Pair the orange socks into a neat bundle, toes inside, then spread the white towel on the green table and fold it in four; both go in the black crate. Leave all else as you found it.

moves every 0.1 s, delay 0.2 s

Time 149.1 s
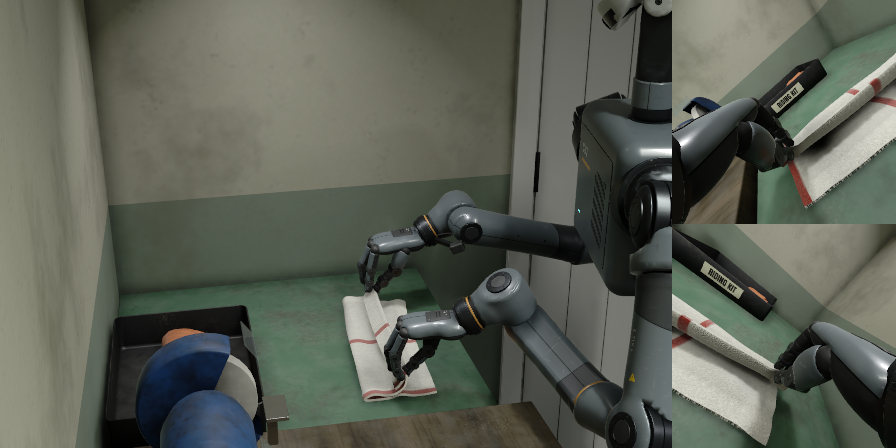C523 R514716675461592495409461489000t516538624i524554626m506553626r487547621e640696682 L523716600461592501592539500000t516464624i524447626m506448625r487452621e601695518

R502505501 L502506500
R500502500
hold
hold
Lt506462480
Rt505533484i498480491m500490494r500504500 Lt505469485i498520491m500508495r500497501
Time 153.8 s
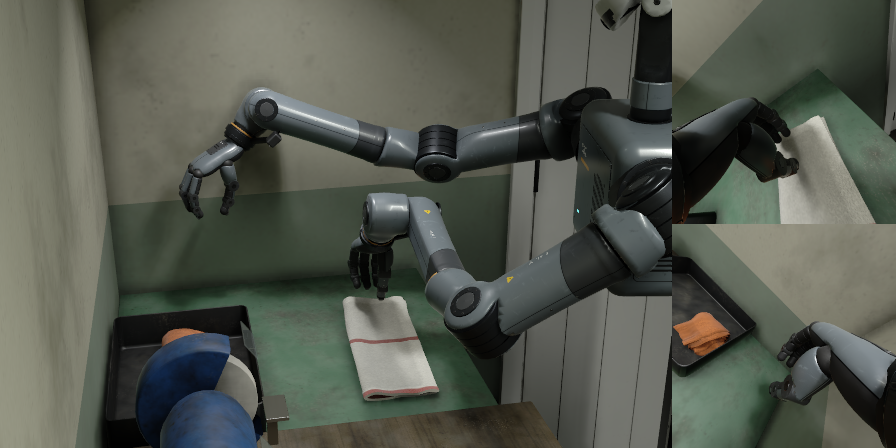C523 R435674679494600496408493461035t517521624i526573625m506573625r485573621e545650684 L514709666500600501527501404036t517479623i526427625m506427625r485427621e550672558

L500501510501505501500
hold
R499501499500499500500 L500500500
hold
hold
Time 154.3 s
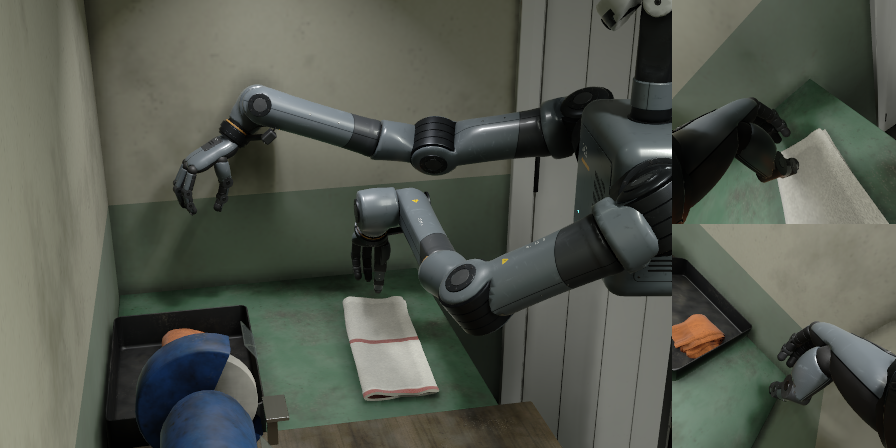C523 R432672680492600496409491460035t517521624i526573625m506573625r485573621e543645682 L514710675499600502512502401036t517479623i526427625m506427625r485427621e549668567

L500507500
L501514500
L501520500
L501522500500501500500
L500520499
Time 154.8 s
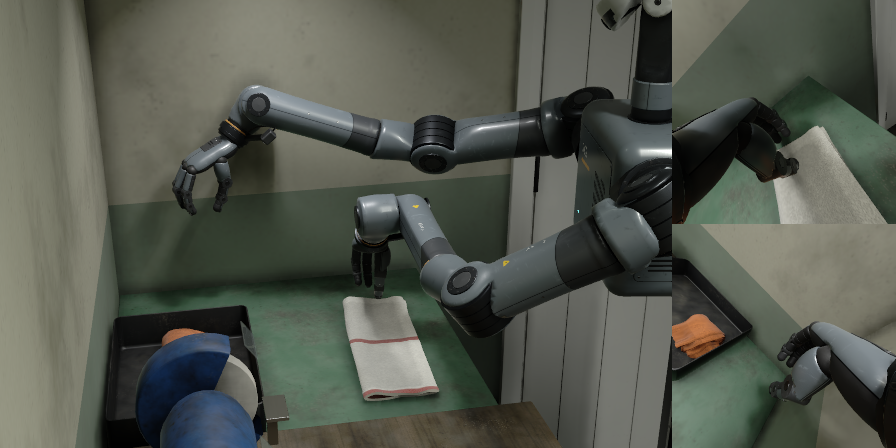C523 R431673680492600496409491459035t517521624i526573625m506573625r485573621e542644682 L514714675499600502512502401036t517479623i526427625m506427625r485427621e550669567

L500515500
L501510500
L501506500
hold
R500500501 L500505499m500499500
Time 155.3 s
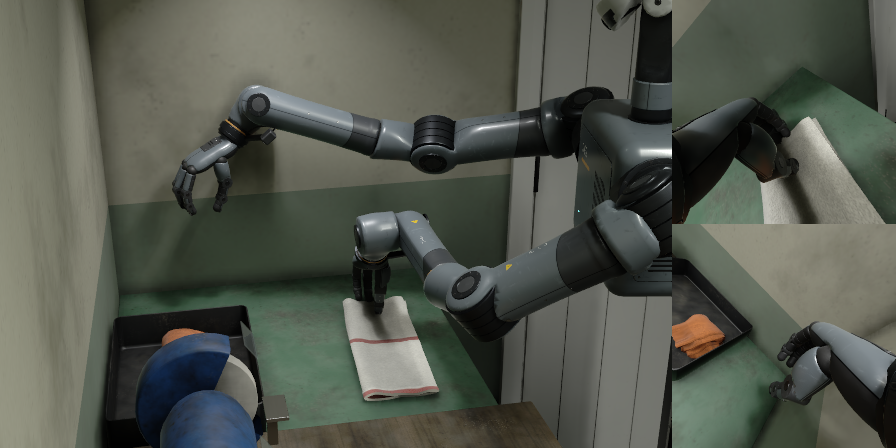C523 R431673680492600496409491459035t517521624i526573625m506573625r485573621e542644682 L514722675499600502512502401036t517480623i526428624m506428624r485427621e552671569

hold
Lt500499501
Lt500498501i500502501m500502501r500503500
L500503498t500496500i500504500m500504500r500505500
L500503497t500495500i500505500r500505500
L500503496t500494500i499506500m500505500r500506500
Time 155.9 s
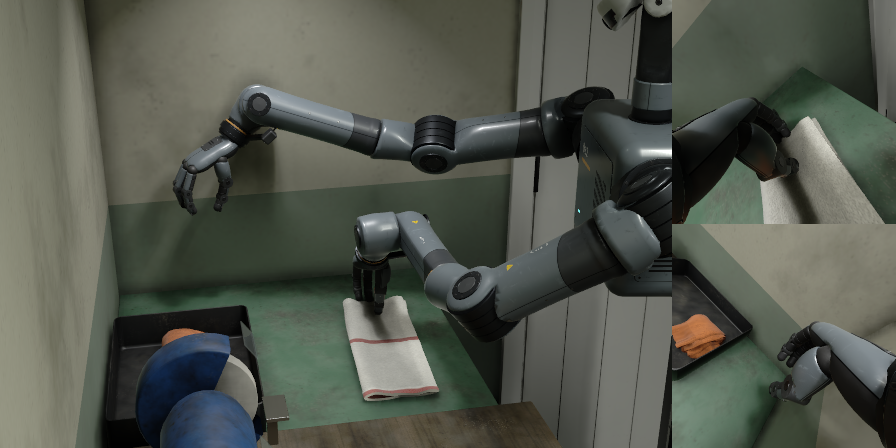C523 R432672680492600496409491459035t517521624i526573625m506573625r485573621e543644682 L514722675499600502512502401035t517479624i526428625m506428625r485428621e552671569

L500503496i500505500m500504500r501506500
L500503496t500495500i499505500m500504500r501506500
L500503496t500494500i499506500m500505500r501506500
L500503496t500494500i499506500r501506500
L500503496t501494500i499506500m500504501r501506500
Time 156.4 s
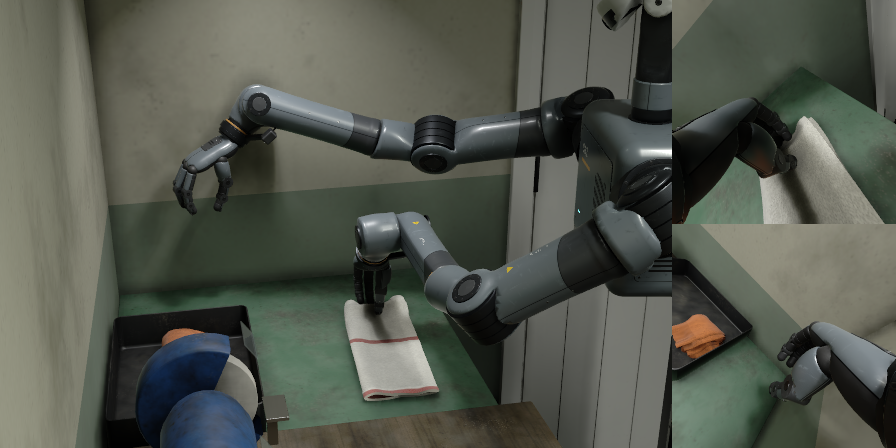C523 R432672680492600496409491459035t517521624i526573625m506573625r485573621e543644682 L515722674499600502511502401022t516474624i525435625m506435624r486437621e552672567

L500504496t501493499i499507499m500505500r501506499
L500504496t500493499i499507499m500505500r501506499
L500503496t500493500i499507500m500506500r501506500
L500503496i499506500m500505500
L500504496t501499500i499508499m500506500r500505500
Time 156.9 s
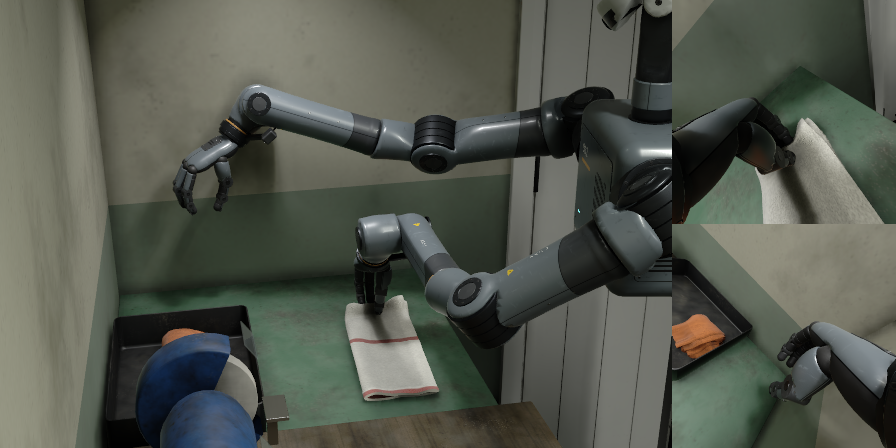C523 R432672680492600496409491459035t517521624i526573625m506573625r485573621e543644682 L515722672499600502511502401010t516468624i524443625m506441625r487445621e552672565

L500504495i500505498m500507499r500505499
Lm500508499
Lm500508499
Lt501489497i500506498m500503498
Lt502476493i499512495m500506496
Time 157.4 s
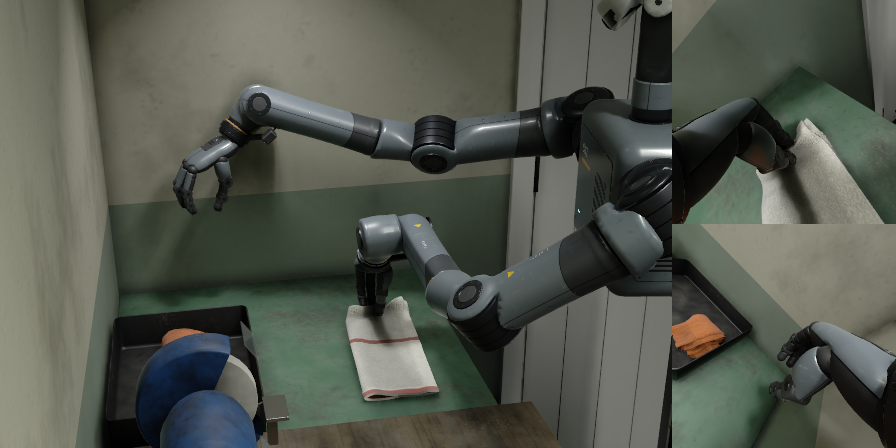C523 R432672680492600496409491459035t517521624i526573625m506573625r485573621e543644682 L515722672499600502511503401007t516470625i524449625m506447626r487451621e552673564

L499504497t504463485i498519491m500510494
L499498495t506455479i498524488m500513493
L499491493501500500500
L500479489503500500500
L502469483504500500500t507458479m500514493
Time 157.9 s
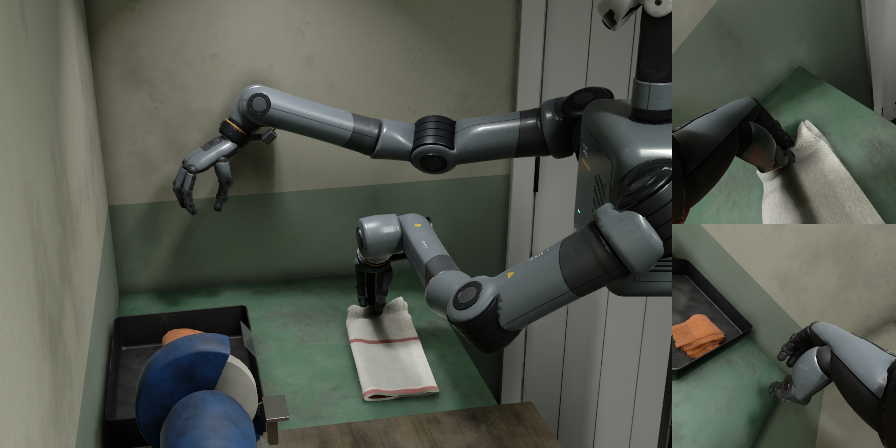C523 R432672680492600496409491459035t517521624i526573625m506573625r485573621e543644682 L515721670499600502512502401002t516467624i524450625m506447625r487452621e552673563

L503466478505500500500
L503467473505500500500
L503471469505500500500t507458478
L503475466505500500500
L503480464505500500500
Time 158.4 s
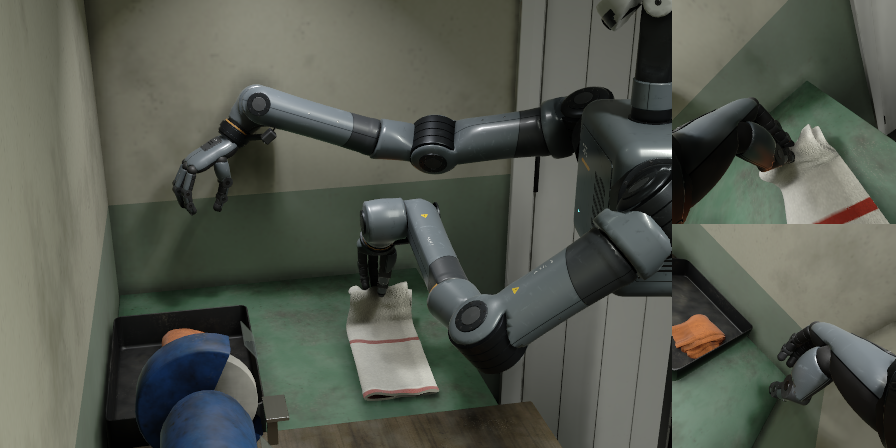C523 R432672680492600496409491459035t517521624i526573625m506573625r485573621e543644682 L516704659498599511512511401002t516466624i524450625m506447626r487452621e551673550

L503485461504500500500
L504491458504501499500m500515492
L504496457505501499500
L504503457505500500500
L503509459505500500500
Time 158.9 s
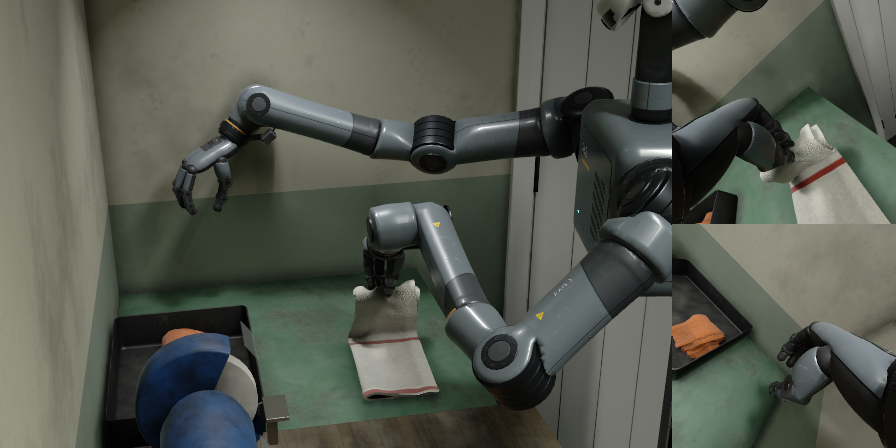C523 R432672680492600496409491459035t517521624i526573625m506573625r485573621e543644682 L519696638497598520511520403002t516466624i524450625m506447626r487452621e557675529

L503515461505500500500
L503520463505500500500
L503524468505500500500
L502526474505500500500
L502524481504500500500
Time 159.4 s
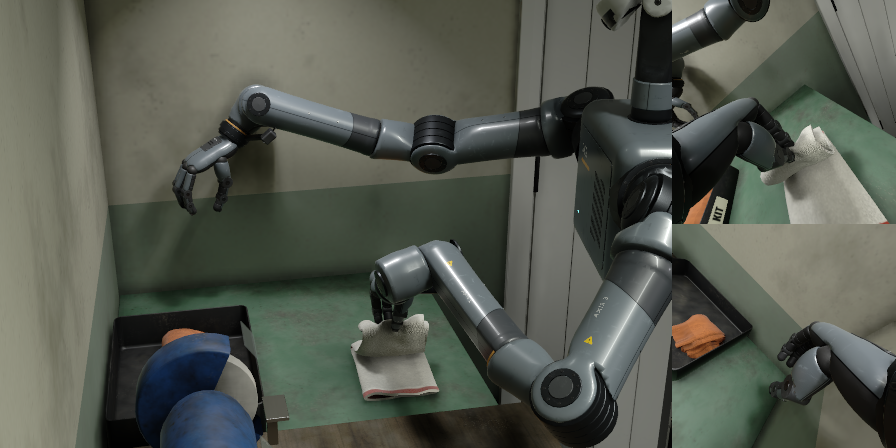C523 R432672680492600496409491459035t517521624i526573625m506573625r485573621e543644682 L521703617496595530511530405001t516466624i524450625m506447626r487452621e573676508

L501521486503500500500
L501519490502500500500
L501516492502500500500
L501511495
L500507497
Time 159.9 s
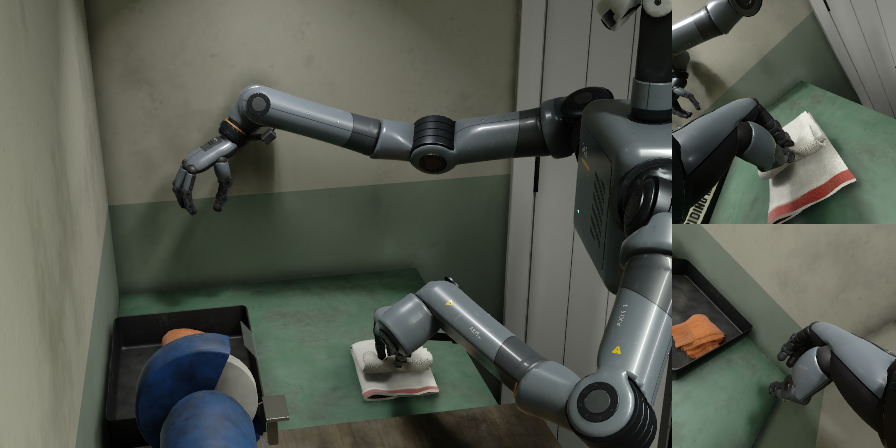C523 R432672680492600496409491459035t517521624i526573625m506573625r485573621e543644682 L522715608496593536511536407001t516466624i524450625m506447626r487452621e583677502

L500505498
hold
hold
hold
L501500500501500500500t506463482i498521490m500512493r500499500
Lt503481492i500505497m500500497r499491501
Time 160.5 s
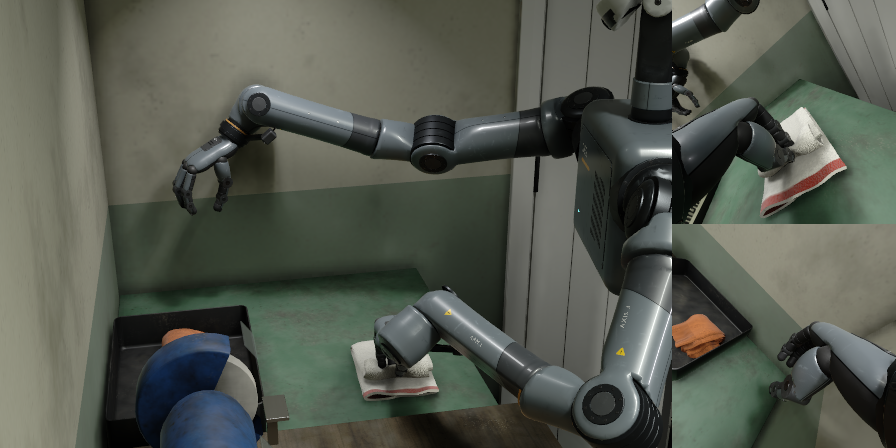C523 R432672680492600496409491459035t517521624i526573625m506573625r485573621e543644682 L522718607495593537511537408001t516466624i524450625m506447626r487452621e584677501

L500501500500500500500t501504498i501485500m500484500r498482501
Lt501513499i502481499m500480500r498476501
Lt501516500i502480500m500484499r499484500
Lt501514501i501486499m500490498r499492499
Lt500505501i500495500m500499499
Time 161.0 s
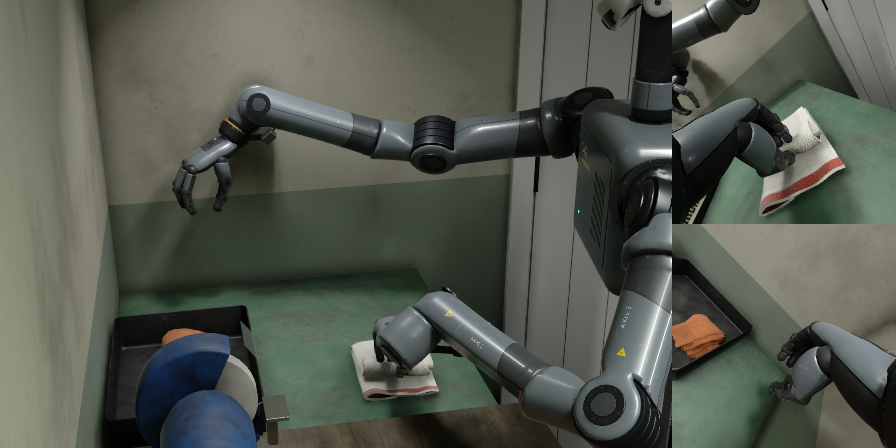C523 R432672680492600496409491459035t517521624i526573625m506573625r485573621e543644682 L522718607495593537511537408022t517471623i525436625m506431626r486432622e585677501

Lt500500501
L500499499499500500500t500498500i500502500
L500499496496500500500
L501499491492500499500i500501500
L502499486488500499500
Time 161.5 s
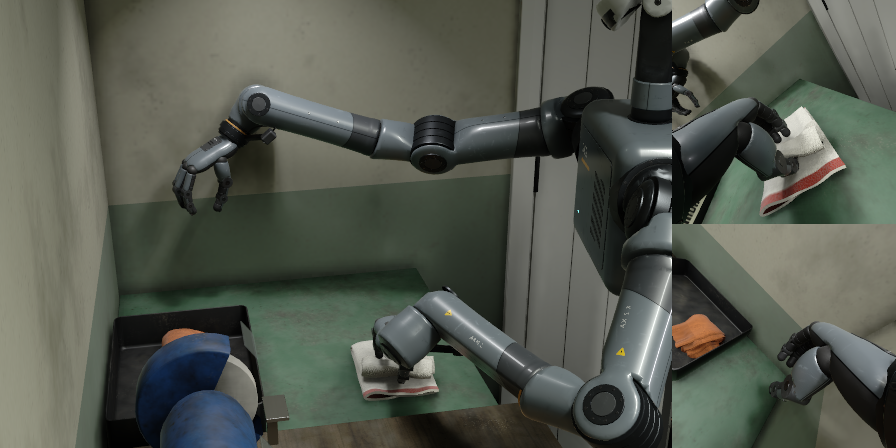C523 R432672680492600496409491459035t517521624i526573625m506573625r485573621e543644682 L522718607495593536511536407036t517479624i526428624m506427625r485428621e585677501

L502498483485500499500
L501498481484500499500
L501496482485500498500
L501491487488500498500
L500485496492500499500
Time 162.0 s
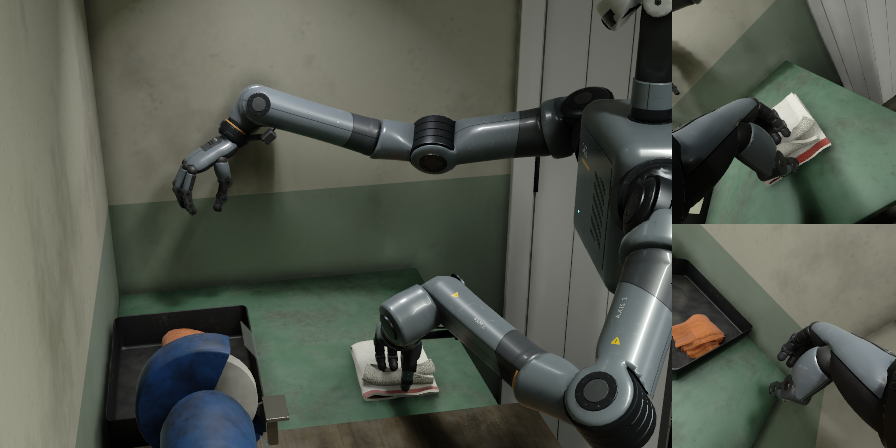C523 R432672680492600496409491459035t517521624i526573625m506573625r485573621e543644682 L523717597498599512512512401035t517479624i526428625m506427625r485428621e581672499

L499479508495501500500
L498478522495501500500
R500500500 L497481535494500499500
L497489544494500499500
L497496549496500500500
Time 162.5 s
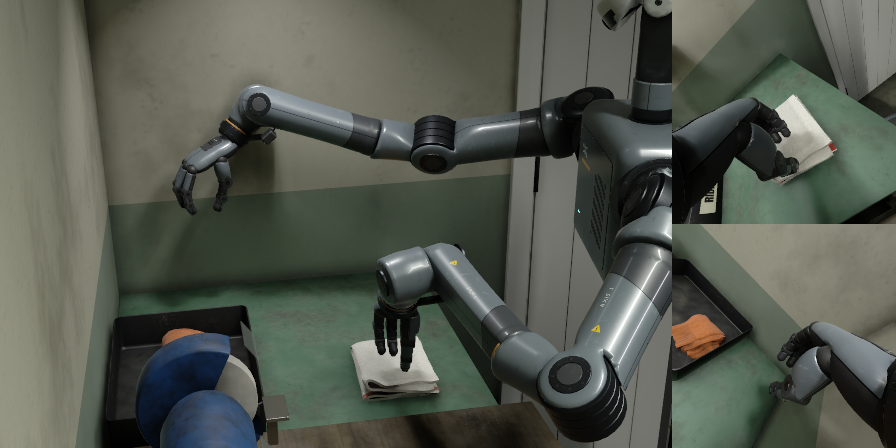C523 R432672680492600496409491459035t517521624i526573625m506573625r485573621e543644682 L523708601500600498511498401035t517479624i526428625m506427625r485428621e573668501

L497501550
L498504548
L499504540
L499503528
L499502516
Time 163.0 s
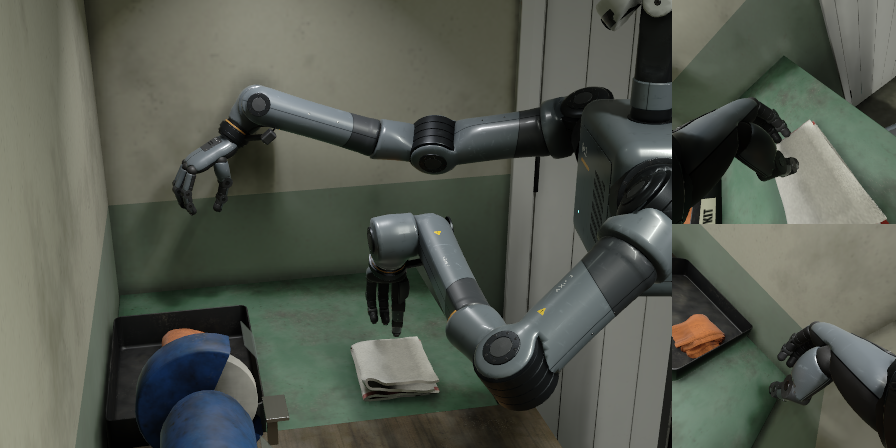C523 R431672680492600496409491460035t517521624i526573625m506573625r485573621e543644682 L521707627501600493511493401035t517479624i526428625m506427625r485428621e556671523

L500501506
hold
L501499499500500500500
hold
L500500500
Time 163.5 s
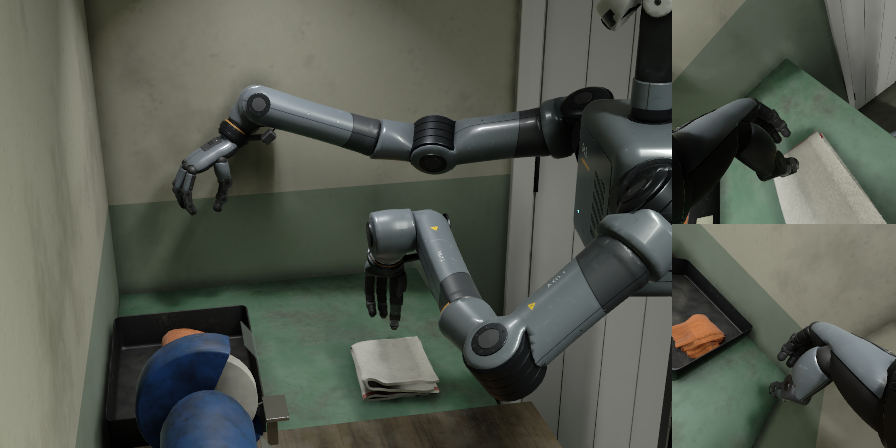C523 R431672680492600496409491459035t517521624i526573625m506573625r485573621e543644682 L520708633501600493512493401035t517479624i526428625m506427625r485428621e554672530

L499503500
L499509500
L499515500500499500500
L499519500
L499520501500499500500
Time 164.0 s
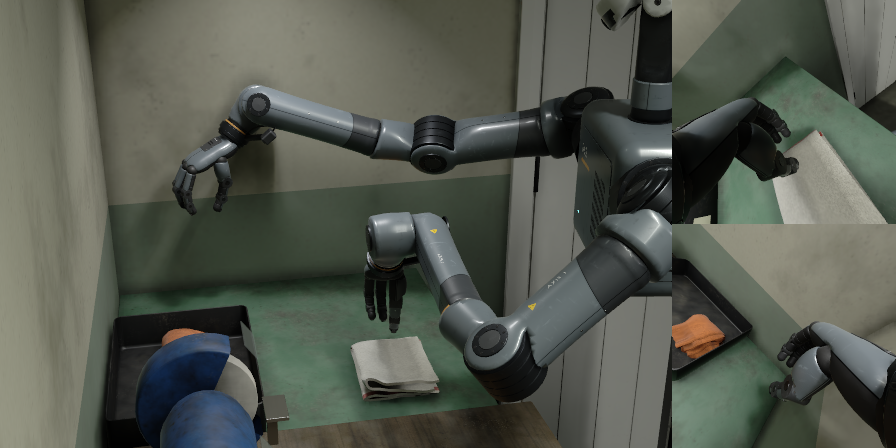C523 R431672680492600496409491459035t517521624i526573625m506573625r485573621e543644682 L520710633501600493512493401035t517479624i526428625m506427625r485428621e554672530

L500517500
L500514500
L500513499
L500512499
L500509500
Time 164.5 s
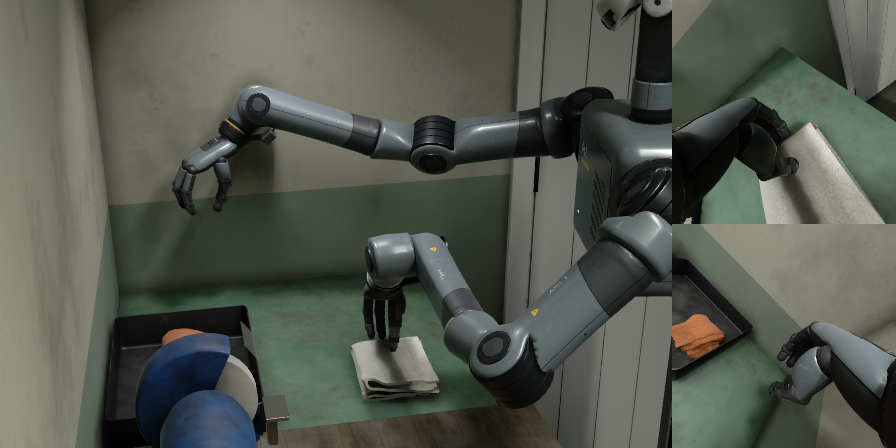C523 R431672680492600496409491459035t517521624i526573625m506573625r485573621e543644682 L519720633501600493513493401035t517479624i526428625m506427625r485428621e556675531

L500507500
hold
L500505499500500500500
Lt500499500
hold
Lt500495500i500504500m500505500r500505500
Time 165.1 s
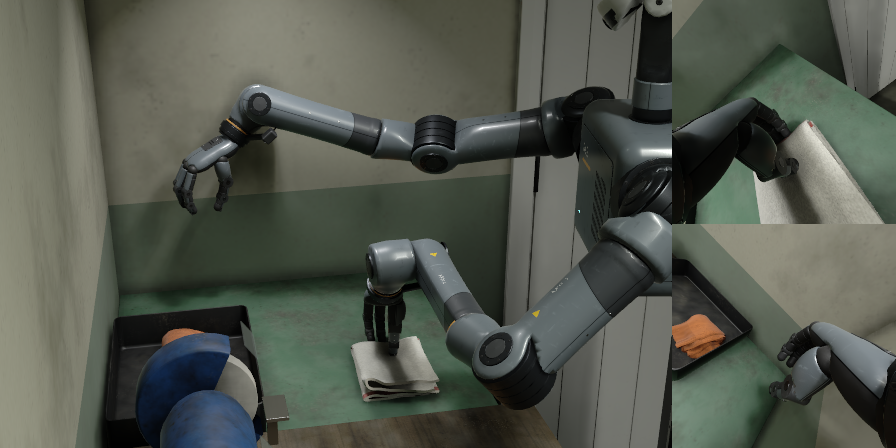C523 R432672680492600496409491459035t517521624i526573625m506573625r485573621e543644682 L519722633501600493513493401035t517479623i526428625m506427625r485428621e557676531

L500503497
L500502496i500505500m500505500r500505500
L500503497t500495500i500505500m500505500r500505500
L500503497i500505500m500505500r500505500
L501503496t500496500i500505500m500506500r500505500
L500504495t500495500i499505500m500506500r500505500
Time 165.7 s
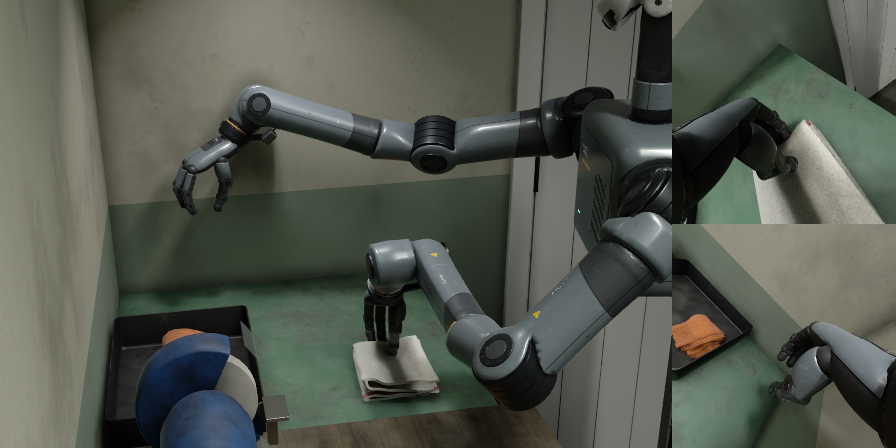C523 R432672680492600496409491459035t517521624i526573625m506573625r485573621e543644682 L519722632501600493513493401028t517476624i525433625m506433625r486433621e557676530

L500504495t500495500i499506500m500506500r500505500
L500504495t500495500i499506500m500506500r500505500
L500504495t500495500i499507499m500507499r500506500
L500504495t500494500i499508499m500508499r501506500
L500504495t500499500i499508499m500503499r501506500
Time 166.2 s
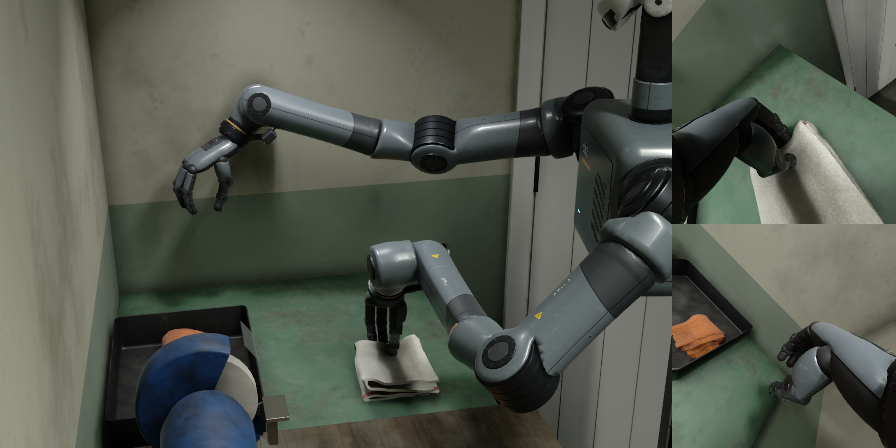C523 R432672680492600496409491459035t517521624i526573625m506573625r485573621e543644682 L520722631501600493513493401018t516472624i525438625m506439626r486440621e558676529

L500504495i499506499r501506500
L500505495t502482495i499511496m500508496r500506499
L500505495t504467488i499518492m500512495
L500504496t506457481i498523489m500515493
Li498522489
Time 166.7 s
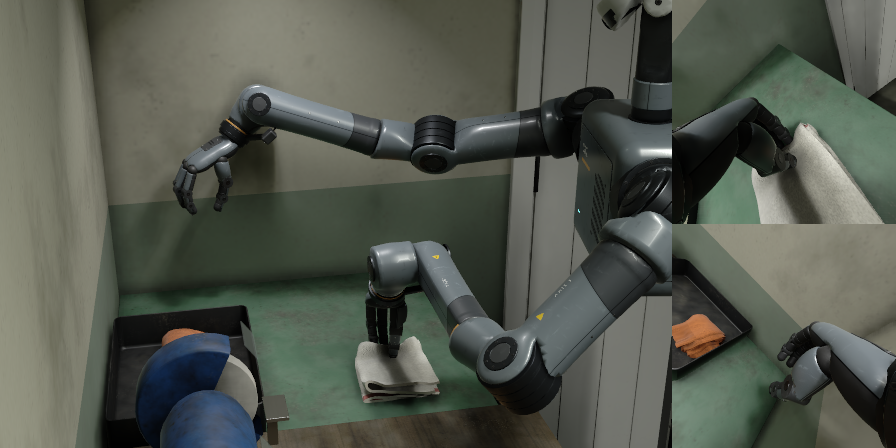C523 R432672680492600496409491459035t517521624i526573625m506573625r485573621e543644682 L520722630500600493513493401014t516472624i524443626m506442626r487448622e558676528

Lm500514493r501507497
Lt506461481i498523489m500515493
L500502498
L500499497
L500494495t506461481i498524489m500516493r500506497
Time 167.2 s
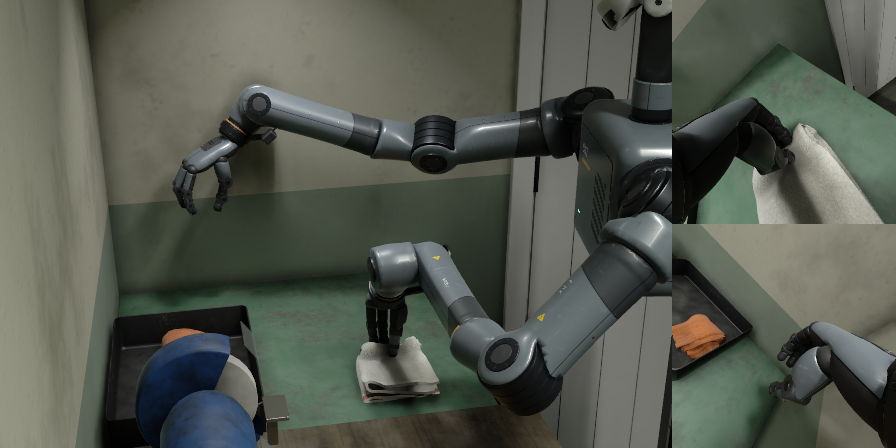C523 R432672680492600496409491459035t517521624i526573625m506573625r485573621e543644682 L520722629501600493513493401008t516467624i524444625m506443626r487450621e559676527

L501487492
L501480490501498500500i498525488m500516492
L500473488501496500500t506460481m500516492
L499468486501493501500t506460480i498525488
L497466484502490501500
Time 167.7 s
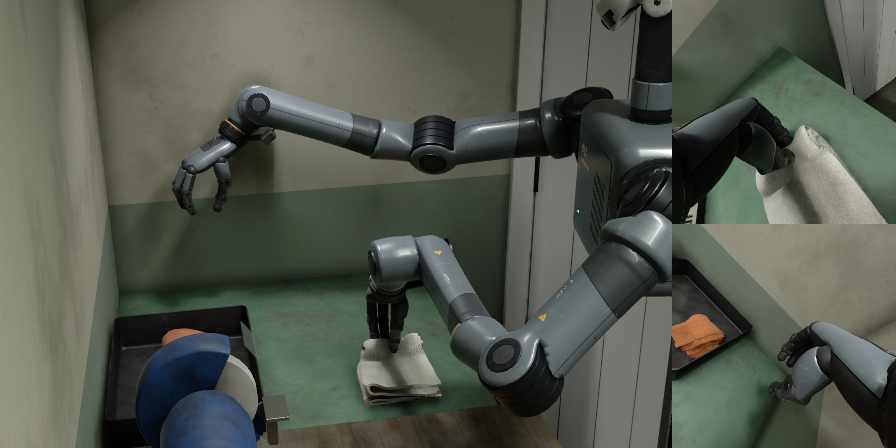C523 R431673680492600496409491459035t517521624i526573625m506573625r485573621e543644682 L520716626501600494514493401007t516467624i524444625m506444626r487452620e559675524

L496465482503487501500
L496465482504484501500t507460480
L495466481505483501500
L492468482504482502500i498525488m500517491
L489474484503481502500
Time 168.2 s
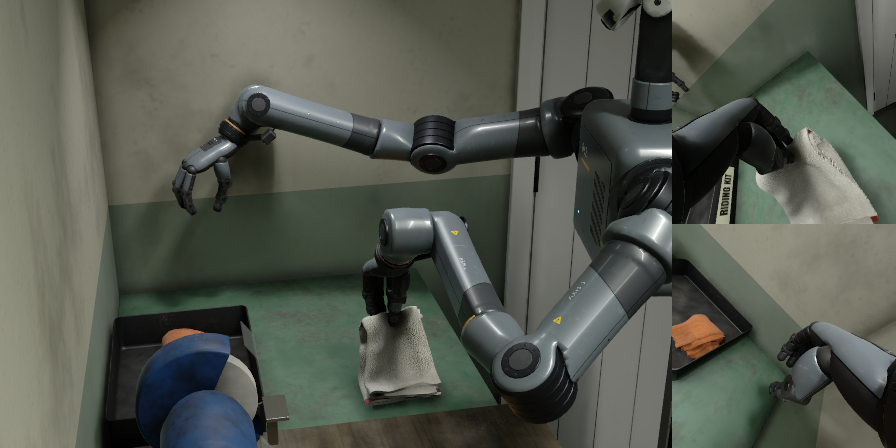C523 R431672680492600496409491459035t517521624i526573625m506573625r485573621e543644682 L519698617500600499535499406007t514467623i524444626m506444627r487452620e562671515

L486479487503481502500i498525488
L483485488502481502500
L479490490501481502500i498525488
L478493491501481502500
L478494492501481503500t510459481
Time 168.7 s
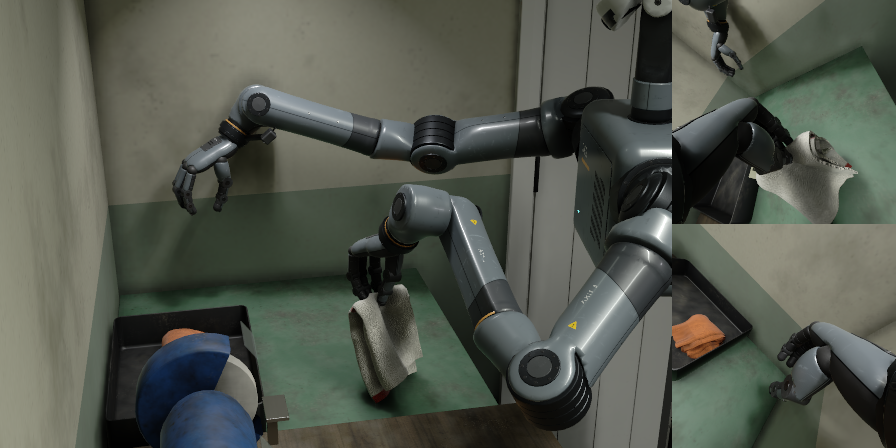C523 R432672680492600496409491459035t517521624i526573625m506573625r485573621e543644682 L512684608495600505565507424006t512467623i524445625m506443627r487451621e565670510

L477495492501481503500t511459480
L477495492501481502500m500518491
L477494492501481502500i498524488
L477494492500481503500
L477495492500481503500
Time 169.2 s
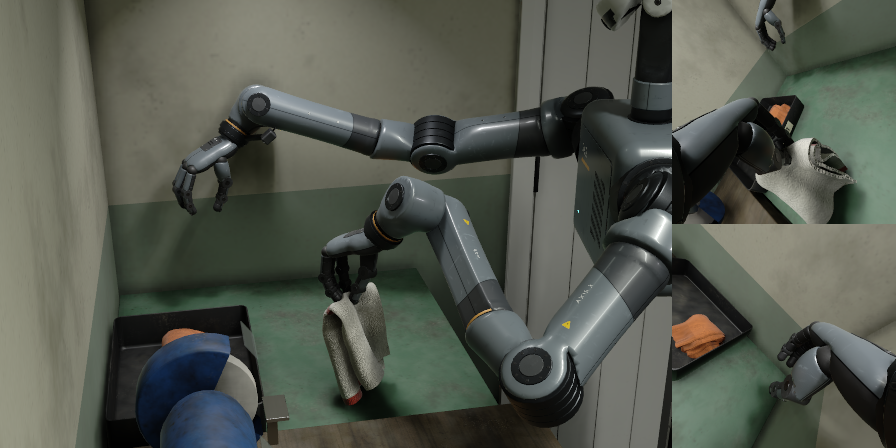C523 R432672680492600496409491459035t517521624i526573625m506573625r485573621e543644682 L500681603490599504587511453006t510467623i524447625m506444627r487449621e563672514

L477495491501481503500t513458480
L477495492501482503500
L475496492501483503500e490494511
L472497492501484503500r501507497
L468499492500487503500
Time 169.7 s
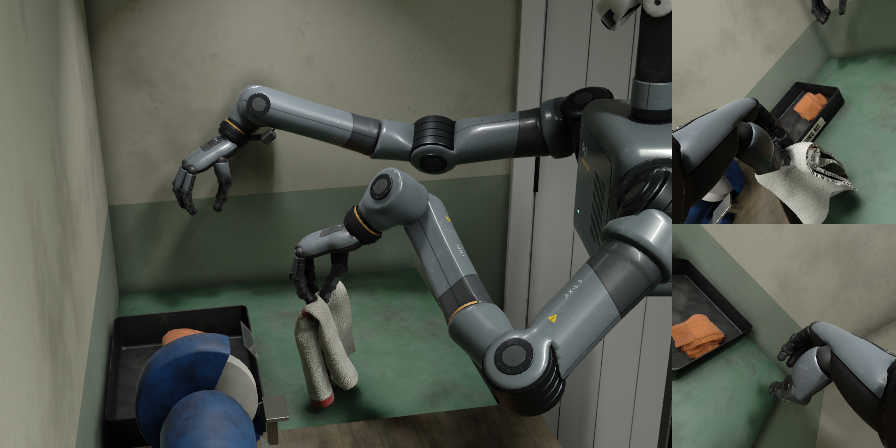C523 R431672680492600496409491459035t517521624i526573625m506573625r485573621e543644682 L487678598485599501598515486005t508468623i524449625m506444627r487448622e558671521

L464502492500489502500
L461504492500491503500
L460505493500493503500
L459505493500495503500
L463505494500496504500e490490510
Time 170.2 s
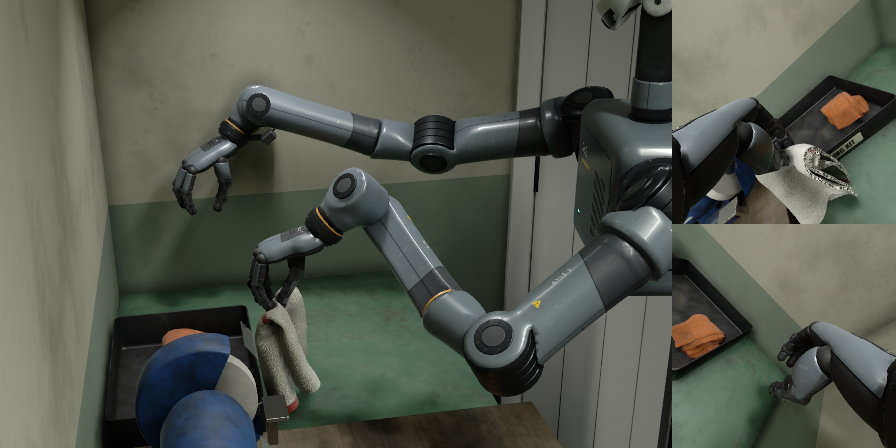C523 R431672680492600496409491459035t517521624i526573625m506573625r485573621e543644682 L468678593481598498598519510004t507468623i524450624m506444627r487447622e552668527

L469505495500496503500
L477503496500497502500
L485501497500498502500
L492501498
L497501499
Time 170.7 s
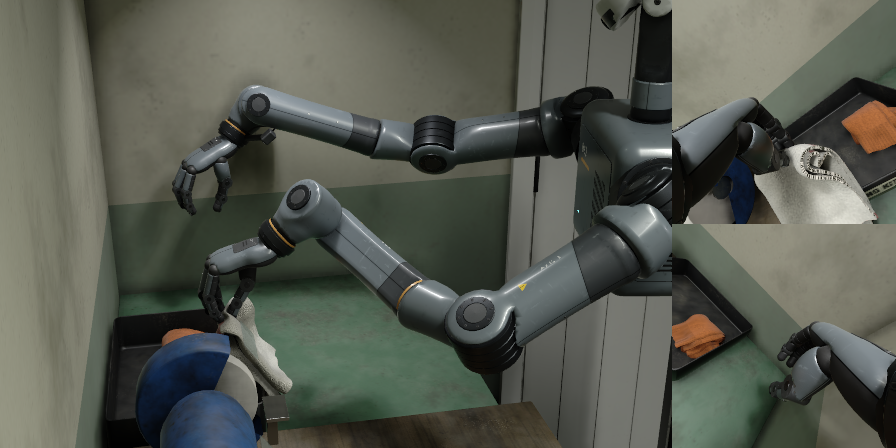C523 R431673680492600496409491459035t517521624i526573625m506573625r485573621e543644682 L450681590478597496596523517004t506468623i524450624m506444627r487447622e547663533

hold
hold
hold
hold
hold
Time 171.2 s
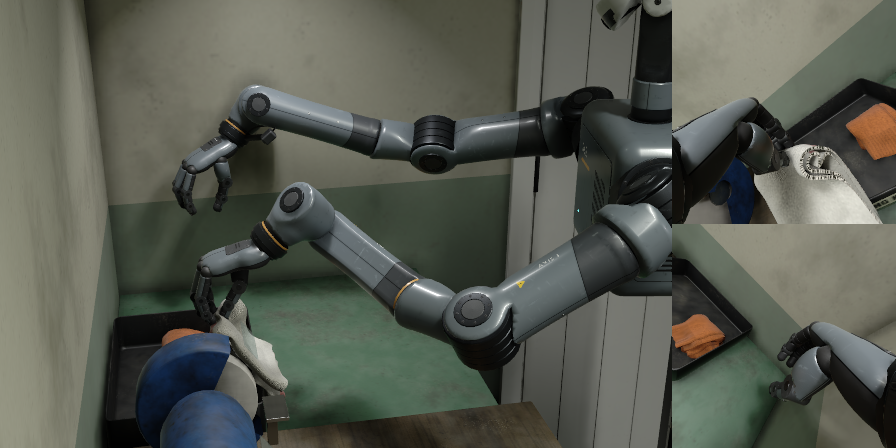C523 R431672680492600496409491459035t517521624i526573625m506573625r485573621e543644682 L447682589476597495595524518004t506468623i524450624m506444627r487447622e546663534

R500505500e500506499 L500504500e500504500
R500513500e500514499 L500512500e500512500
R500520500e500520500 L500519500e500519500
R500520500e500522500 L500521500e500521500
R500517500e500519500 L500517500e500518500
R500509500e500510500 L500509500e500510500
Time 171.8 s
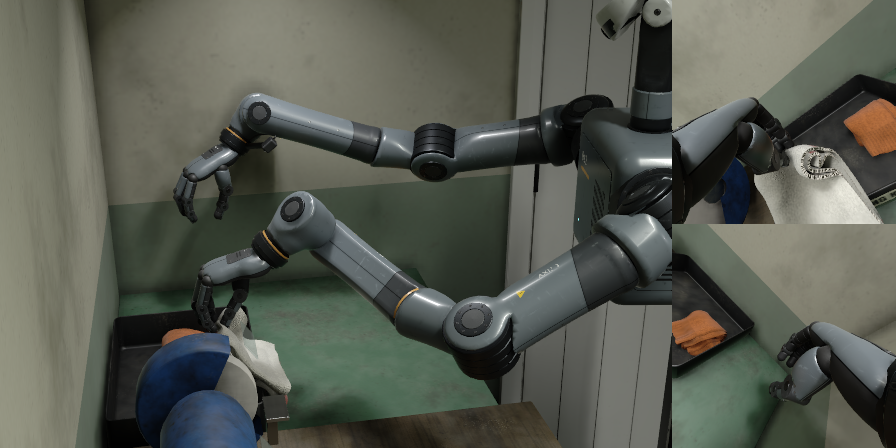C523 R432678680492600496409491459035t517521624i526573625m506573625r485573621e543649682 L447687589476597495595524518004t506468623i524450624m506444627r487447622e546667534

hold
hold
hold
hold
hold
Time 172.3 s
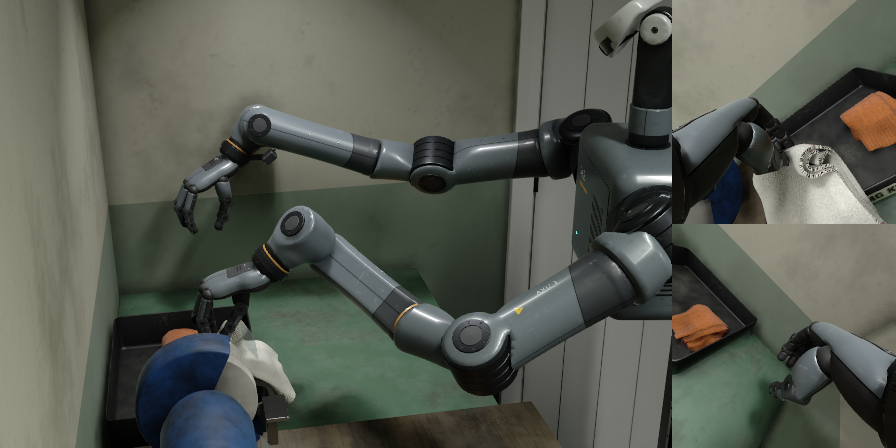C523 R431682680492600496409491459035t517521624i526573625m506573625r485573621e542654682 L447691589476597495595524518004t506468623i524450624m506444627r487447622e546672534

hold
L495502499500499501500
L489504498500499502500
L479507496500500504500
L472510495499500505500
